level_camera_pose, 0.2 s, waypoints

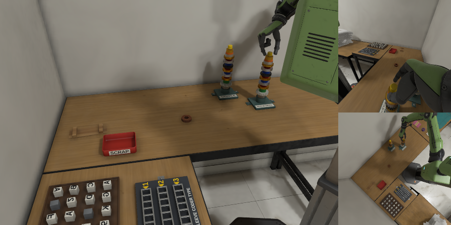R 435 442 1115, 8 88 -47, -99 0 -16, 20, tips 15 22 124, 15 71 125, 6 43 67, -10 42 60. Base. Camera 704, -1 56 83, 100 2 0
R609610529508588453401500484020t500500500i500500500m500500500r500500500 B500500500

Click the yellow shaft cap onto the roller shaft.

R609610529508588453401500484021t500499500i500501500m500501506r500499505
